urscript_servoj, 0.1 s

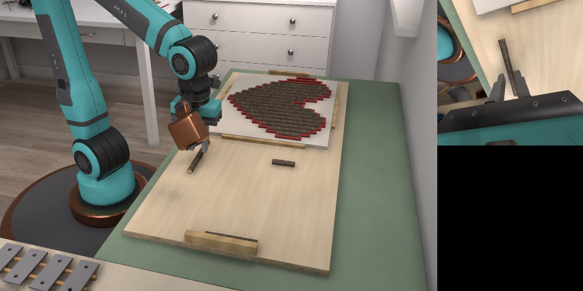R joints 40 -16 132 0 64 70, 365 -256 51, 0 0 -100, 94 -35 0, 22. Camera 372 -1155 603, 4 85 -52, 100 -6 -2
servoj([0.6994, -0.2734, 2.2970, -0.0001, 1.1134, 1.2267])
rq_move(204)

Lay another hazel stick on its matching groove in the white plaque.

servoj([0.6966, -0.2639, 2.3164, 0.0002, 1.0845, 1.2291])
